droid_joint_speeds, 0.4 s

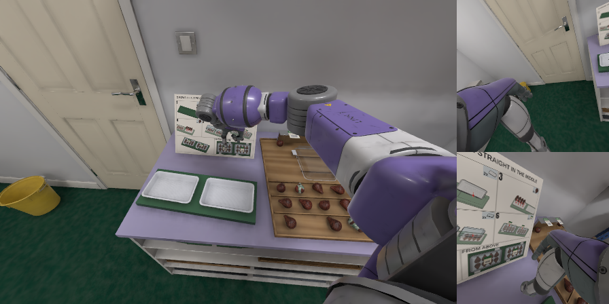R joints 103 42 -96 73 57 -99 126, 565 -361 930, 0 0 -100, -6 -100 0, 32, tips 15 14 125, 15 78 125, 6 44 75, -10 40 66. L joints 25 68 50 114 78 -109 7, 349 471 1181, 0 0 -100, -100 0 0, 96, tips 15 12 123, 21 -106 124, 4 -106 125, -13 -107 122. Torso joints 465. Base. Head -34 42. Camera 139 -47 1359, 61 -42 -68, -56 -83 0

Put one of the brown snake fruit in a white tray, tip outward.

[-0.07, 0.49, 0.02, 0.14, 0.07, -0.01, 0.17, 0.69, -0.001, 0.003, 0.000, 0.000, 0.004, 0.000, 0.000, 0.000, -0.003, 0.000, 0.002, 0.000, -0.01, -0.01, 0.00, 0.00, -0.01, 0.00, 0.00, 0.00, 0.000, 0.000, 0.000, 0.000, 0.000, 0.000, 0.000, 0.000, 0.000, 0.000, 0.000, 0.000, 0.002, 0.000, 0.000, 0.000, 0.00, 0.00]
